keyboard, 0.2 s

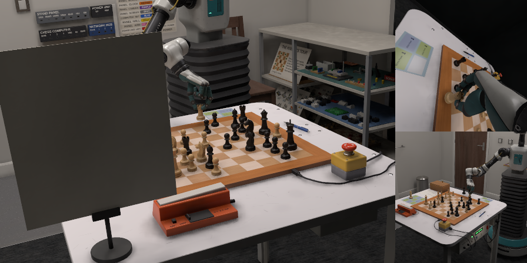R -29 509 1721, -4 97 -23, 99 0 -15, 14, tips 15 33 124, 24 62 125, 6 60 124, -9 41 57, -21 40 52. Base. Camera 591, -2 33 94, 100 7 0

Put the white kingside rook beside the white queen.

> a1 r3 s1 x13 little 0 1 -1
